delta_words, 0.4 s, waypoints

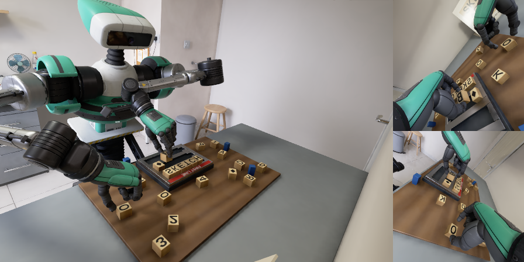R -131 376 404, 7 100 6, 79 -9 61, 23, tips 15 21 125, 15 74 126, 7 44 74, -10 40 66, -21 39 60. L -59 347 592, 33 94 3, -70 22 68, 14, tips 15 -26 124, 15 -65 125, 7 -45 62, -10 -43 56, -22 -42 51. Base. Camera 429, 4 41 91, 99 -10 0

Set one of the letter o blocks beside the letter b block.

R left 1 down 9 near 1 tipnear 1 cw 1 close 1t500500500i500500500m500500500r500500500l500500500 L down 11 near 1 tipaway 1 ccw 1 close 14t502482495i502517495m500500500r500500500l500500500 B500500500
